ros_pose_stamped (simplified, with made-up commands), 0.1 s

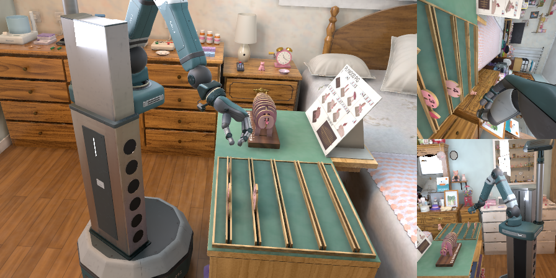R -44 -554 214, -62 -47 -63, 61 -79 -1, 9, tips 15 35 124, 21 59 126, 5 58 125. Base. Camera -807 -998 706, 71 51 -49, 60 -80 3
pose: {position: {x: -0.0440, y: -0.5540, z: 0.2139}, orientation: {x: 0.854, y: 0.295, z: -0.408, w: 0.135}}
gripper: {position: 0.0086}
thumb: {thumb_x: 0.0154, thumb_y: 0.0350, thumb_z: 0.1243}
index: {index_x: 0.0209, index_y: 0.0587, index_z: 0.1259}
middle: {middle_x: 0.0046, middle_y: 0.0584, middle_z: 0.1249}
base: {forward: 0.0000, left: 0.0000, turn_left: 0.000}

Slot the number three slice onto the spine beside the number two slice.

pose: {position: {x: -0.0440, y: -0.5549, z: 0.2139}, orientation: {x: 0.854, y: 0.295, z: -0.408, w: 0.135}}
thumb: {thumb_x: 0.0153, thumb_y: 0.0356, thumb_z: 0.1244}
index: {index_x: 0.0209, index_y: 0.0586, index_z: 0.1259}
middle: {middle_x: 0.0045, middle_y: 0.0585, middle_z: 0.1249}
base: {forward: 0.0203, left: -0.0005, turn_left: -0.053}
